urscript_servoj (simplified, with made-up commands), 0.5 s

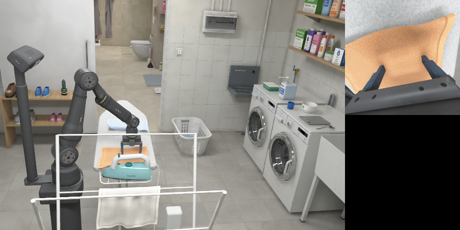R joints -26 23 110 0 47 -64, 388 177 902, 0 0 -100, 100 0 0, 100. Camera 296 -1569 1928, 17 90 -39, 98 -16 7
servoj([-0.4477, 0.3997, 1.9184, -0.0014, 0.8262, -1.1207])
rq_move(22)

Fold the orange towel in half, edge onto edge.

servoj([-0.4622, 0.3688, 1.8873, 0.0005, 0.8866, -1.1079])
